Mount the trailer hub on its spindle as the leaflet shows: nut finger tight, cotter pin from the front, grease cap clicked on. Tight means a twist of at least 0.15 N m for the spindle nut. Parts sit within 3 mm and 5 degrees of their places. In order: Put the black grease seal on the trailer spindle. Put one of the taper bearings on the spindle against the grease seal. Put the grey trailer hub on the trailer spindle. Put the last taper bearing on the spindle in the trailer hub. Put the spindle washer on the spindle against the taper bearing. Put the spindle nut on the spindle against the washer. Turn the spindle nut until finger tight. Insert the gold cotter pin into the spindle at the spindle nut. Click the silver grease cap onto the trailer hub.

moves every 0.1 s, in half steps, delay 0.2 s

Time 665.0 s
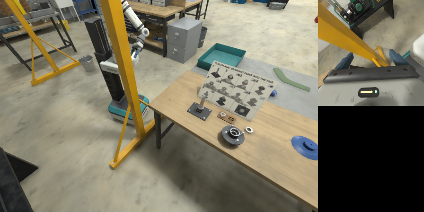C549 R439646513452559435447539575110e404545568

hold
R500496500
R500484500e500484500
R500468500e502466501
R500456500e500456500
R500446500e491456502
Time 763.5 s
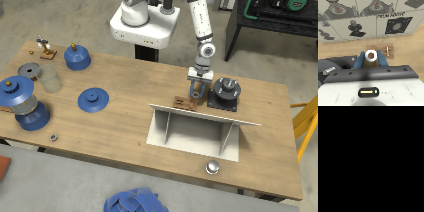C556 R556720417492591460402500518037e521593484

R584438516500490500500
R594452517500490500500
R598462519500490500500
R594470520500490500500
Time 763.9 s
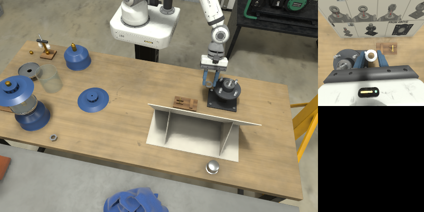C556 R571705420495591459401500511037e524590491

R585480518500492500500
R563492513
R533508506
R511512503
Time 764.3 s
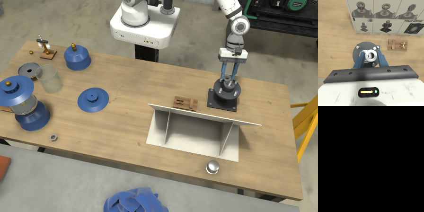C556 R590700425498591459400499505037e531594493

R501508501
hold
hold
hold
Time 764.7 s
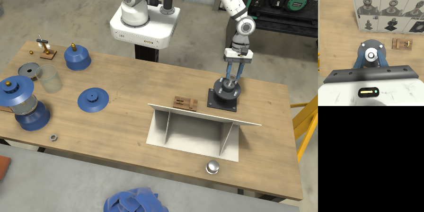C556 R593702425498591459400500505037e532595493

hold
R500510500
R500520500
R500528500
R500528500
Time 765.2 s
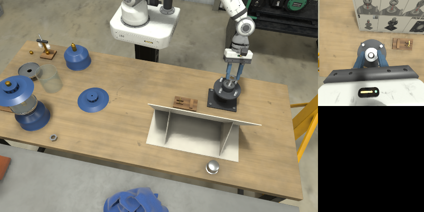C556 R593704425498591459400500505037e533596493

R500528500
R500526500
R500522500
R500516500
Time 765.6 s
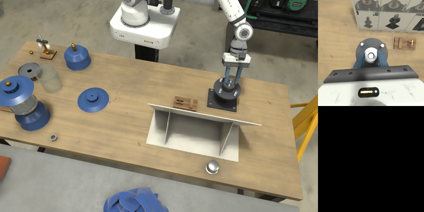C556 R593710425498591459400500505037e535599491

R500508500
hold
hold
R500500500500500500514
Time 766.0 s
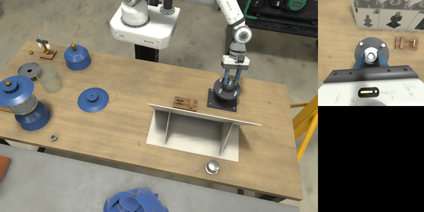C556 R593712425498591459400500505037e536600491

R500500500500500500510
hold
hold
hold
hold
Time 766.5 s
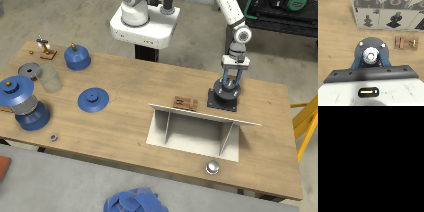C556 R593712425498591459400500505047e536600490

R500484503501502499500
R499466504503506500500
R494440506503514500500
R488418510506520500500
R473406513507526498500
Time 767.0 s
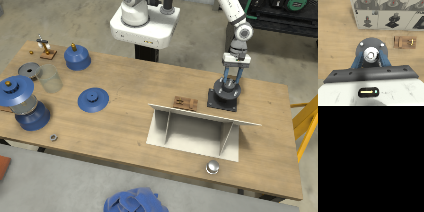C556 R592705426496592461400500510047e534597492

R455408515507530498500
R431426517507532498500
R411446518508532497495
R397470515508532497500
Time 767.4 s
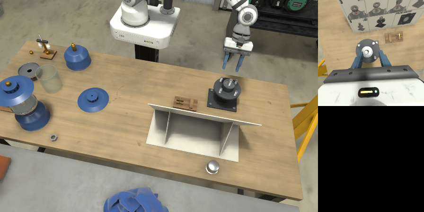C556 R583687429490594467405501530047e524587497

R393490514507528498500
R393504514506526500500
R390510514506524500500
R390510514507524498500
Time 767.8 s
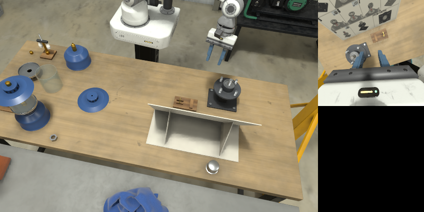C556 R561684432486595474413501549042e511579501

R391510513506524497500
R393510514506522497500
R393510514506522497500
R393510514506524497500
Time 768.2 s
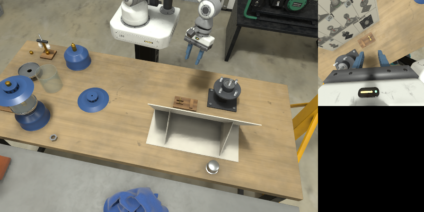C556 R538686435484597480422500563042e500574504

R394512513503524497500
R393512514503522497500
R393510514503522497500
R394510513504524496500
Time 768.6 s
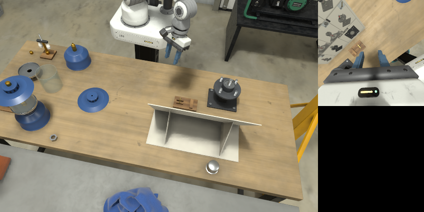C556 R516689438485598486434500575042e490571507

R394510513504524496500
R394510513503524497500
R391510513503522497500
R394510513503522497500
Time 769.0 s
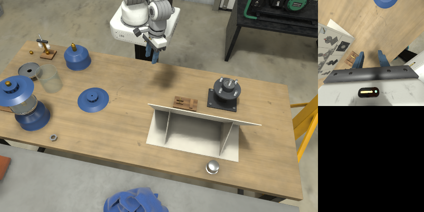C556 R493691440486599491448501586042e482570510

R393510511503524497500
R394512513504526496500
R394510513503526494500
R398510511501524496500
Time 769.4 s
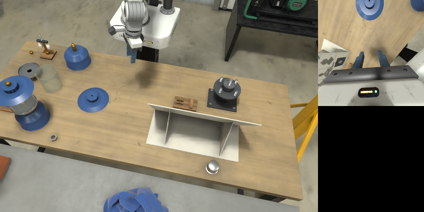C556 R471693443489599496464500593042e476569511

R407510511503520497500
R429506507501512499500
R455504504
R479502502
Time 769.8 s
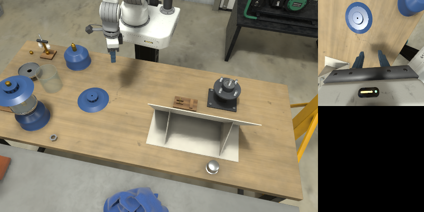C556 R452695445492600498478500597042e470570509

hold
hold
hold
hold
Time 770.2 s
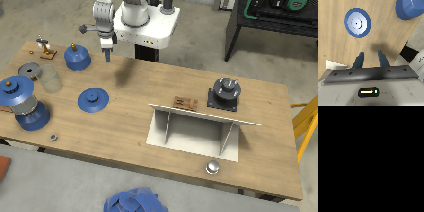C556 R449696446492600498478500598042e469570509

B504500503
B512500507
B521500514
B528501522
B535501528
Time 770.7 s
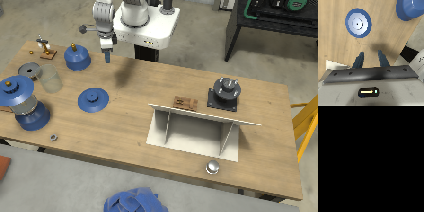C556 R449695443492600498477500597042e468570504

B542502533
R500500497 B547502536
B548502539
B548503541
